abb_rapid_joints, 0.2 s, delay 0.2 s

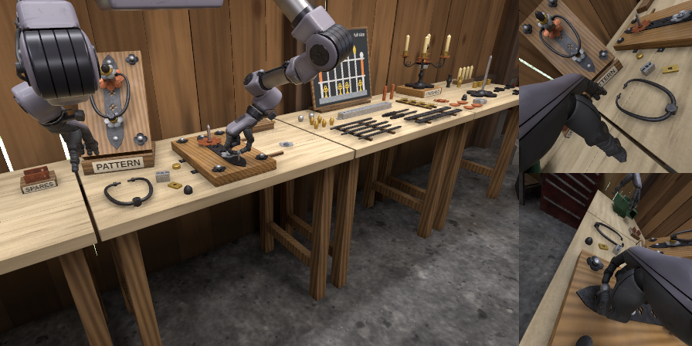R joints -45 24 119 61 -60 -82, 125 -238 891, 0 8 -100, 26 96 8, 5, tips 14 31 108, 22 58 110, 5 45 63, -12 43 55, -28 40 51. L joints -55 1 137 22 -51 -37, 160 220 974, 0 0 -100, -88 48 0, 96, tips 15 12 123, 26 -105 124, 5 -106 125, -16 -106 122, -40 -102 103. Torso joints 663. Base. Camera -822 250 1323, 77 -47 -43, -53 -85 -3
T_ROB_R: MoveAbsJ [-45.4,23.7,118.7,61.4,-59.7,-82.0], vmax, fine, tool0;
T_ROB_R: g_MoveTo 4.8;
T_ROB_R: Set_thumb [14.1,31.5,108.1];
T_ROB_R: Set_index [21.8,57.7,110.1];
T_ROB_R: Set_middle [5.0,44.9,62.9];
T_ROB_R: Set_ring [-11.8,43.1,55.4];
T_ROB_R: Set_little [-27.8,40.2,50.8];
T_ROB_L: MoveAbsJ [-54.9,0.7,137.1,21.9,-50.6,-37.2], vmax, fine, tool0;
T_ROB_L: g_MoveTo 96.0;
T_ROB_L: Set_thumb [15.0,12.0,123.1];
T_ROB_L: Set_index [25.9,-105.4,124.4];
T_ROB_L: Set_middle [5.0,-106.2,125.3];
T_ROB_L: Set_ring [-16.1,-106.3,121.7];
T_ROB_L: Set_little [-39.7,-102.0,103.2];
Set_torso [663.3];
Set_base [0.0,0.0,0.0];

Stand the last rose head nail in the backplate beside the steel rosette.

T_ROB_R: MoveAbsJ [-44.8,23.4,117.9,61.6,-60.3,-82.8], vmax, fine, tool0;
T_ROB_R: g_MoveTo 0.0;
T_ROB_R: Set_thumb [20.1,48.5,99.1];
T_ROB_R: Set_index [20.8,40.7,98.1];
T_ROB_R: Set_middle [5.0,45.0,62.9];
T_ROB_R: Set_ring [-11.7,43.1,55.3];
T_ROB_R: Set_little [-27.6,40.3,50.7];
T_ROB_L: MoveAbsJ [-54.9,0.8,137.1,21.9,-50.6,-37.1], vmax, fine, tool0;
Set_base [0.0,-0.1,0.0];
